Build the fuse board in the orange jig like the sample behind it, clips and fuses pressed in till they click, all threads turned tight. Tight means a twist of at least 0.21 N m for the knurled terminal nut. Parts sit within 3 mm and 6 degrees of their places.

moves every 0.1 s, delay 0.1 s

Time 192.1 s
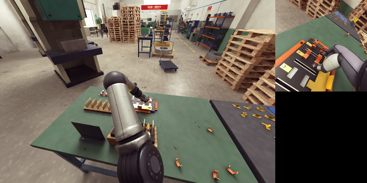C538 R513640391499595532598508480013t513522605i512556605m506538552r492536546e476550323 E420538

R502504501
R503502502501500500500
R503501501503500498500
R502501499506500496500t500512497
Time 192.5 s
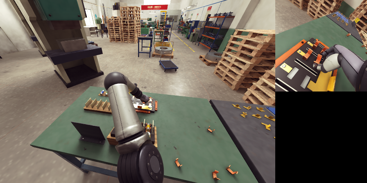C538 R513642391498595532598508481013t513522605i512556605m506538552r492536546e476551324 E420538

R499501497511499492500
R497502495514499489500
R496504494512499491500
R497504495
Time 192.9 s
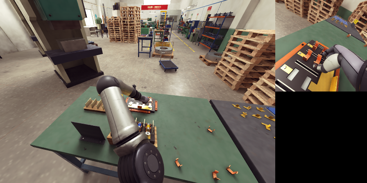C538 R513642391506590543598501482013t513521605i512555605m506538552r492536546e469554322 E420538

hold
hold
hold
Rt500509498i501491498
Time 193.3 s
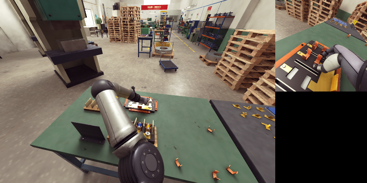C538 R513643390509588547598500483013t512521604i512555605m506538552r492536546e463557320 E420538

R499499499t500503499i500497499
Rt500499500i500501500
Rt500498500i500502500
R499498499t500497500i500503500
R499495499t500496500i500504500
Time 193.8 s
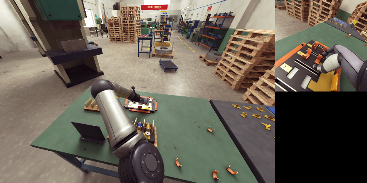C538 R512643390509588547598500482016t512519605i512558606m506538552r492536546e463557320 E420538

R500482499t500493500i500508500m500499504r500499504
R501469496499501500500t500495500i500506500m500499505r500499505e506476493
R506463482497505500500m500500505r500500505e508466488
R511465466494510501500m500500505r500499505e509463484
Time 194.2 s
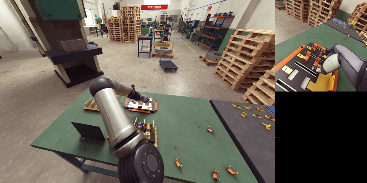C538 R512637390509588546598500482025t512513604i512565606m506537556r492535550e464554318 E420538

R517474450492514502500m500500504e509465483
R520481441490517503500t501500500m500499504r500499503
R522486437489518504500
R523488435489519504500
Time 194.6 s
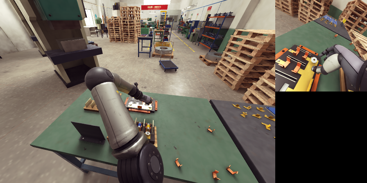C538 R518629374513592536594500467026t512513604i512565606m506537562r492534555e466542313 E420538

R523489435489519505500
R523489434490519505500e518474486
R523489435490518506500
R523490435490518507500
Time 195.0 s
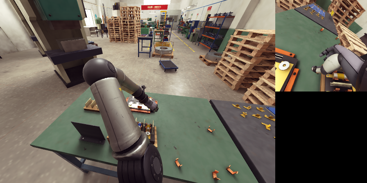C538 R526625352514597522585500448026t513513604i512565606m506536562r492534555e471533308 E420538

R524492434490518507500
R524495434491519507500e515487491
R524499434491519508500e514491496
R523501434492519508500e511497501
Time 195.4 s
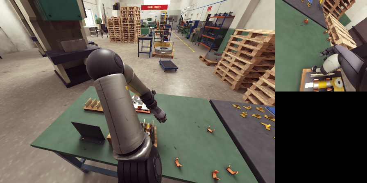C538 R533623330509599509573500431026t513513604i512565606m506536562r492534555e477525303 E420538

R523503434492519509500e512500506
R523503434493519509500e513503510
R524504434493519510500e516507517
R524504434494518510500e519512522
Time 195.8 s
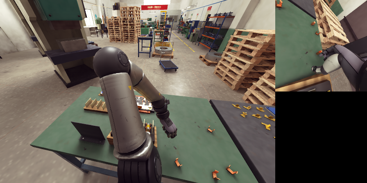C538 R541624308499600500556501417026t513513604i512565606m506536562r492534555e481524304 E420538

R524504433494518510500e524518528
R522505436495517509500e529522531
R517513451496513507500e530526532
R511520469498508504500e526527529
